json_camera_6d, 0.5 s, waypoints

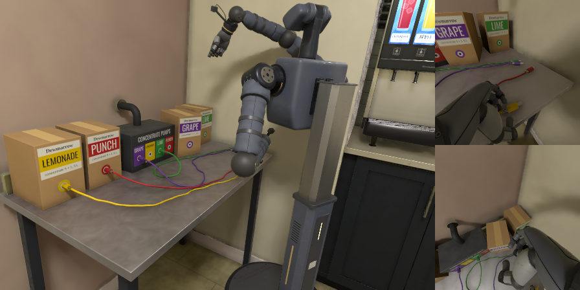R -40 -434 1291, -48 87 -9, -20 -1 98, 16, tips 16 25 106, 17 68 108, 6 43 74, -10 40 66, -22 39 60. L 195 84 1403, 30 70 65, 75 25 -62, 18, tips 16 -22 107, 17 -67 107, 6 -44 73, -10 -40 66, -21 -39 59. Base. Camera 523, 8 -95 -30
{"right": {"position": [-0.040, -0.434, 1.291], "rotation": [-0.854, -0.489, -0.178, -0.199, -0.010, 0.980], "gripper": 0.016, "thumb": [0.016, 0.025, 0.106], "index": [0.017, 0.068, 0.108], "middle": [0.006, 0.043, 0.074], "ring": [-0.010, 0.040, 0.066], "little": [-0.022, 0.039, 0.060]}, "left": {"position": [0.195, 0.084, 1.403], "rotation": [0.596, -0.668, 0.446, 0.746, 0.255, -0.615], "gripper": 0.018, "thumb": [0.016, -0.022, 0.107], "index": [0.017, -0.067, 0.107], "middle": [0.006, -0.044, 0.073], "ring": [-0.010, -0.040, 0.066], "little": [-0.021, -0.039, 0.059]}, "base": [0.000, 0.000, 0.000]}

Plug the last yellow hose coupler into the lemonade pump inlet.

{"right": {"position": [-0.040, -0.435, 1.292], "rotation": [-0.854, -0.489, -0.178, -0.198, -0.011, 0.980], "gripper": 0.016, "thumb": [0.015, 0.025, 0.106], "index": [0.017, 0.069, 0.107], "middle": [0.006, 0.044, 0.074], "ring": [-0.010, 0.040, 0.066], "little": [-0.021, 0.039, 0.059]}, "left": {"position": [0.195, 0.086, 1.410], "rotation": [0.596, -0.667, 0.447, 0.746, 0.254, -0.615], "gripper": 0.016, "thumb": [0.017, -0.025, 0.107], "index": [0.017, -0.068, 0.108], "middle": [0.006, -0.044, 0.074], "ring": [-0.010, -0.040, 0.067], "little": [-0.021, -0.039, 0.060]}, "base": [0.000, 0.000, 0.000]}
